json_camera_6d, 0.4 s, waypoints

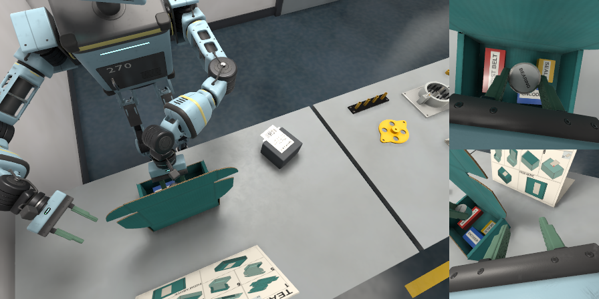R -388 224 691, 77 55 33, -38 80 -46, 52. L -166 134 830, 11 79 61, -96 25 -15, 50. Base. Camera 906, 0 -50 -87
{"right": {"position": [-0.388, 0.224, 0.691], "rotation": [0.516, -0.235, -0.824, -0.376, 0.802, -0.464], "gripper": 0.052}, "left": {"position": [-0.166, 0.134, 0.830], "rotation": [0.272, 0.564, -0.779, -0.955, 0.254, -0.150], "gripper": 0.050}, "base": [0.000, 0.000, 0.000]}

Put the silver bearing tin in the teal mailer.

{"right": {"position": [-0.348, 0.221, 0.693], "rotation": [0.516, -0.235, -0.824, -0.376, 0.802, -0.464], "gripper": 0.052}, "left": {"position": [-0.162, 0.157, 0.863], "rotation": [0.280, 0.563, -0.778, -0.953, 0.262, -0.154], "gripper": 0.039}, "base": [0.000, 0.000, 0.000]}
